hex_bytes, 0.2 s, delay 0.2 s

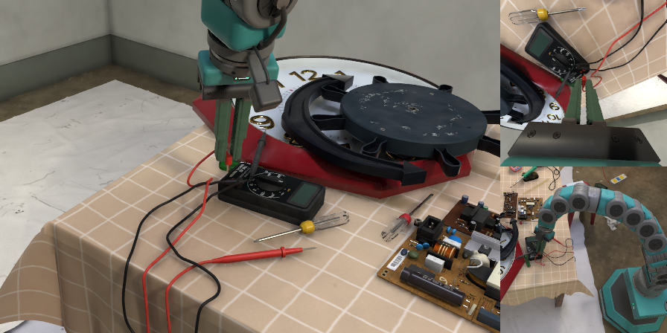R -13 332 609, -7 96 28, -97 0 -25, 7. Camera 403, 2 50 86, 100 -4 0

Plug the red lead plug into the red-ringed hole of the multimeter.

821800854800800800FFA
